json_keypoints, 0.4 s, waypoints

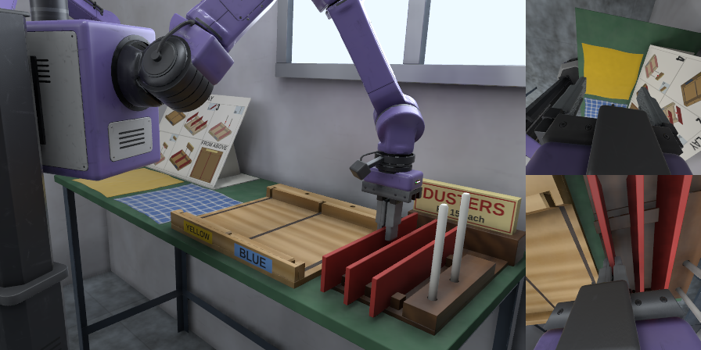R 257 -578 50, 0 0 -100, -38 -93 -1, 7. L 541 334 251, 0 0 -100, 92 -40 0, 94. Base. Camera -526 -658 349, 89 38 -25, 40 -92 2
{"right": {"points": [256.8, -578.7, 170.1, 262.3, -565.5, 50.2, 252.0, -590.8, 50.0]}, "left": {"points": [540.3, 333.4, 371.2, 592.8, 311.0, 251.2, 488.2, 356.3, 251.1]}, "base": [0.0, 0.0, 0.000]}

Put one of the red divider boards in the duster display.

{"right": {"points": [275.3, -534.6, 228.5, 278.3, -525.0, 108.5, 270.6, -543.9, 108.5]}, "left": {"points": [540.1, 334.0, 370.6, 592.7, 311.5, 250.7, 488.0, 356.8, 250.5]}}
